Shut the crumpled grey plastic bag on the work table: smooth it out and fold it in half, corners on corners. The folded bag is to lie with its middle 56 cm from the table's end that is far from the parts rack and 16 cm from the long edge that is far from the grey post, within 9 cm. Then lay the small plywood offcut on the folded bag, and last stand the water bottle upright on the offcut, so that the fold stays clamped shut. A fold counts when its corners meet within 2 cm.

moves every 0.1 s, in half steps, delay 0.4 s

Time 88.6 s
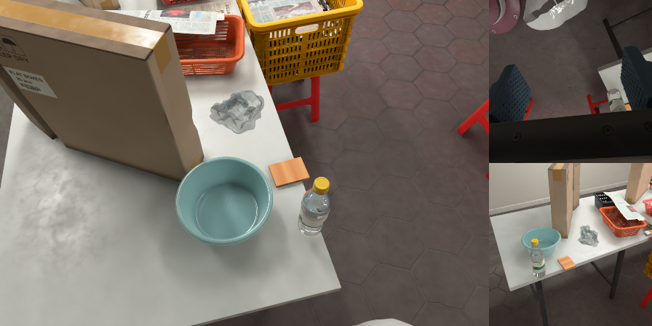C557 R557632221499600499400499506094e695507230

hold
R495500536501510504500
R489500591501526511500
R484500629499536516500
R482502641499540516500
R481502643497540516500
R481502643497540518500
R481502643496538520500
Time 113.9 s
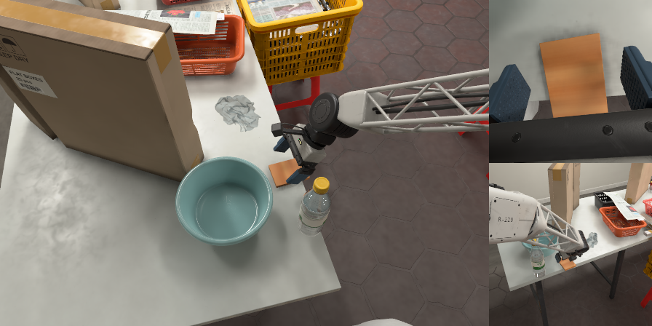C557 R517706375445582484472500596094e639570303

hold
hold
hold
R500500500500500500460
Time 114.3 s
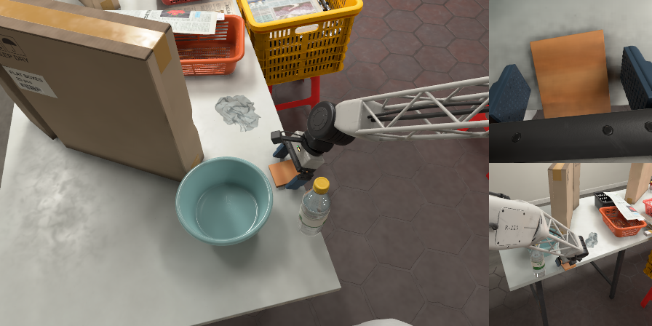C557 R517711375445582484472500596094e638572304

R500500500500500500460
R500500500500500500460
R500500500500500500460
R500500500500500500460
R500500500500500500490
R500500500500500500490
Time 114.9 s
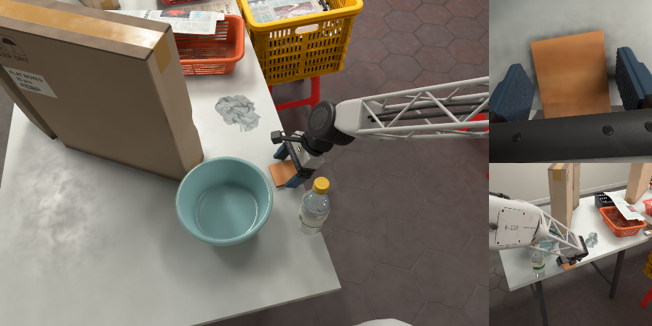C557 R517711375445582484472500596070e638572304

R500500500500500500490
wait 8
R500460500
R499422502
R493408510
R488426517
R474442536
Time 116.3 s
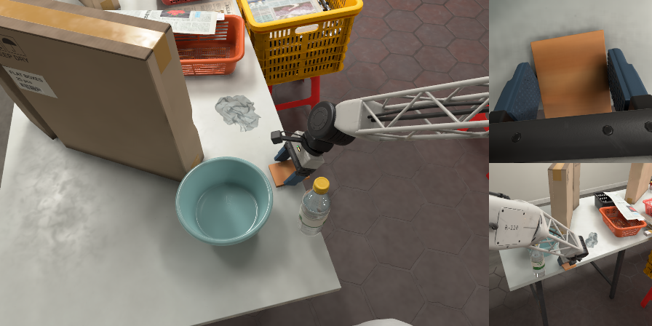C557 R517709375445582484472500596069e638571303

R461462553500498500500
R449484570500496500500
R439494582500496500500
R436500587499496502500
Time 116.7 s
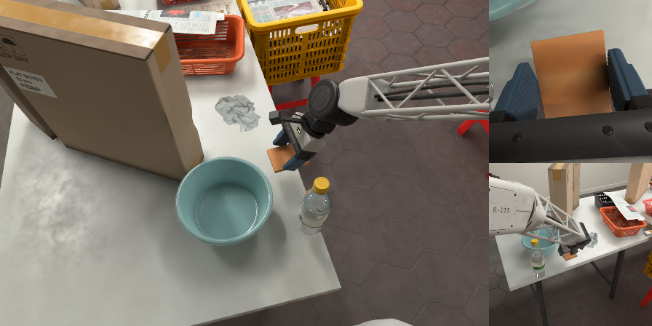C557 R514692379445582484472500596069e640564302

R436500587501496502500
R436500585502496501500
R437502583500496500500e457584552
R439502582e461590551
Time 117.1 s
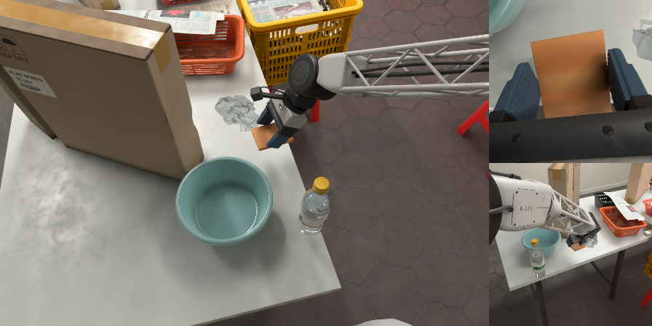C557 R502690395446582482469500595069e632573313

R444502579501498502500e464598548
R446504573501496502500e468600544
R453514565e466594544
R465514546
